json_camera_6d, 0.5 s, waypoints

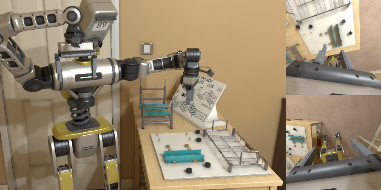R -233 -67 1056, -1 95 31, -90 12 -42, 110. L 214 24 1362, -1 95 32, -37 30 -88, 44. Base. Camera 742, 1 -95 -31
{"right": {"position": [-0.233, -0.067, 1.056], "rotation": [0.440, 0.283, -0.852, -0.898, 0.124, -0.423], "gripper": 0.110}, "left": {"position": [0.214, 0.024, 1.362], "rotation": [0.928, 0.129, -0.350, -0.373, 0.296, -0.879], "gripper": 0.044}, "base": [0.000, 0.000, 0.000]}

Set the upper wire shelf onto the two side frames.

{"right": {"position": [-0.232, -0.066, 1.056], "rotation": [0.441, 0.283, -0.852, -0.898, 0.124, -0.423], "gripper": 0.110}, "left": {"position": [0.256, 0.059, 1.387], "rotation": [0.637, 0.249, -0.730, -0.771, 0.200, -0.604], "gripper": 0.084}, "base": [0.000, 0.000, 0.000]}
